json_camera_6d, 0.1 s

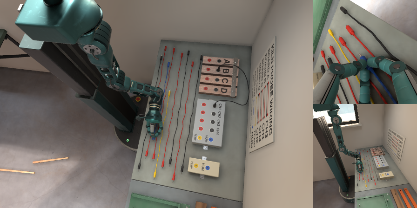R -16 182 1255, -2 93 35, 20 -34 92, 5, tips 0 -5 151, 12 7 152, -12 7 152. Base. Camera 1247, -14 -33 -93
{"arm": {"position": [-0.016, 0.182, 1.255], "rotation": [-0.980, -0.084, 0.180, 0.198, -0.345, 0.917], "gripper": 0.005, "thumb": [0.000, -0.005, 0.151], "index": [0.012, 0.007, 0.152], "middle": [-0.012, 0.007, 0.152]}, "base": [0.000, 0.000, 0.000]}

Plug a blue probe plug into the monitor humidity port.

{"arm": {"position": [-0.016, 0.183, 1.257], "rotation": [-0.980, -0.085, 0.178, 0.197, -0.347, 0.917], "gripper": 0.000, "thumb": [0.000, 0.009, 0.143], "index": [-0.007, -0.004, 0.140], "middle": [0.007, -0.004, 0.140]}, "base": [0.000, 0.000, 0.000]}
